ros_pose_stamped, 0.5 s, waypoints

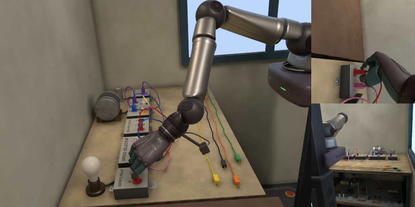R 669 313 73, 52 -23 -82, 59 79 15, 9, tips 8 30 123, 16 61 126, 7 45 63, -10 43 57, -22 42 52. Base. Camera 600 985 580, 0 -92 -40, -100 3 -8
pose: {position: {x: 0.6692, y: 0.3127, z: 0.0729}, orientation: {x: 0.321, y: 0.898, z: -0.023, w: 0.299}}
gripper: {position: 0.0085}
thumb: {thumb_x: 0.0084, thumb_y: 0.0295, thumb_z: 0.1232}
index: {index_x: 0.0162, index_y: 0.0610, index_z: 0.1256}
middle: {middle_x: 0.0067, middle_y: 0.0450, middle_z: 0.0632}
ring: {ring_x: -0.0098, ring_y: 0.0428, ring_z: 0.0566}
little: {little_x: -0.0218, little_y: 0.0415, little_z: 0.0516}
base: {forward: 0.0000, left: 0.0000, turn_left: 0.000}

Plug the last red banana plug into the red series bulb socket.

pose: {position: {x: 0.6733, y: 0.3103, z: 0.0922}, orientation: {x: 0.315, y: 0.928, z: -0.001, w: 0.199}}
gripper: {position: 0.0086}
thumb: {thumb_x: 0.0143, thumb_y: 0.0295, thumb_z: 0.1242}
index: {index_x: 0.0152, index_y: 0.0640, index_z: 0.1256}
middle: {middle_x: 0.0067, middle_y: 0.0422, middle_z: 0.0720}
ring: {ring_x: -0.0097, ring_y: 0.0411, ring_z: 0.0640}
little: {little_x: -0.0214, little_y: 0.0397, little_z: 0.0576}
base: {forward: 0.0001, left: 0.0000, turn_left: 0.000}
